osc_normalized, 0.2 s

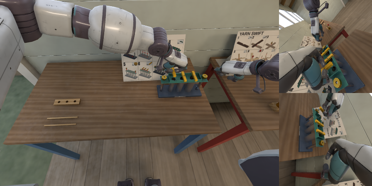R 557 -517 174, 34 -33 -88, 71 71 0, 8, tips 24 38 133, 26 78 135, 9 54 93. L 596 -222 190, 29 -2 -96, -1 100 -3, 1, tips 24 -43 132, 27 -73 135, 9 -56 79. Base. Head -3 55. Camera 103 -4 695, 57 -3 -82, -5 -100 0

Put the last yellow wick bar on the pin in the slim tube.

[0.000, 0.000, 0.000, 0.000, 0.000, 0.000, 0.87, 0.000, 0.000, 0.000, 0.000, 0.000, 0.000, 0.000, 0.000, 0.000, -0.009, -0.068, -0.086, -0.009, 0.008, -0.021, 1.00, 0.000, 0.000, 0.000, 0.000, 0.000, 0.000, 0.000, 0.000, 0.000, 0.000, 0.000, 0.000, 0.000, 0.000]
